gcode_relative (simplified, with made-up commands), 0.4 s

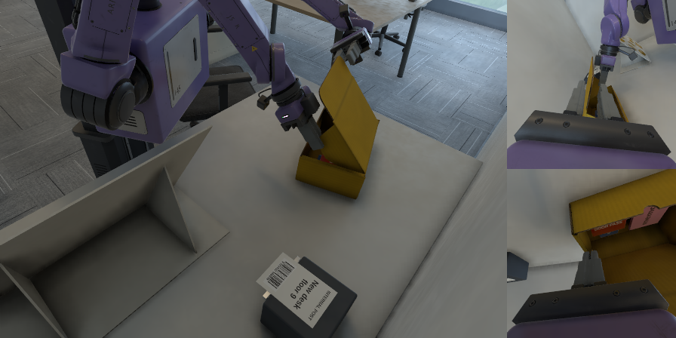R 471 -75 120, 62 -9 -78, 23 97 6, 2. L 499 139 223, -16 -99 -1, -74 12 -66, 26. Base. Camera 442 -681 596, -13 70 -70, 97 24 5

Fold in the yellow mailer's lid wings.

T1 G91 G1 X0.0 Y0.0 Z0.0 A0.0 B0.0 C0.0 S0.1
T2 G91 G1 X-1.5 Y-9.6 Z0.5
